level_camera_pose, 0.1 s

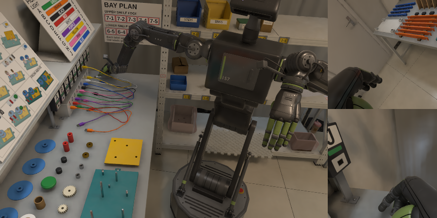R -365 850 1499, -74 67 9, 5 -8 100, 11, tips 15 28 124, 15 65 125, 6 44 74, -10 40 66, -21 39 60. L 355 516 598, 0 100 0, 44 0 90, 96, tips 15 12 123, 21 -106 124, 4 -106 125, -13 -107 122, -28 -104 102. Base. Camera 889, 3 60 80, 100 -6 0
R409712625426567509505492600011t500500500i500500500m500500500r500500500l500500500 L589629399500600500544500590096t500500500i500500500m500500500r500500500l500500500 B500500500

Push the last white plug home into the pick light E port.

R406717625426566510506491599011r500500499 L588629399500600500544500590096
